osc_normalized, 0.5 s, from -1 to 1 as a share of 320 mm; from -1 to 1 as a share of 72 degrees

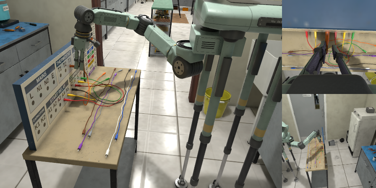R 750 13 977, 17 1 -99, 2 -100 0, 19. Base. Camera 364 1019 1410, 6 -87 -49, -99 -10 4

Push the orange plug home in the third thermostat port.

[-0.117, 0.005, 0.075, 0.000, -0.001, -0.016, 0.69, 0.004, 0.000, 0.000]
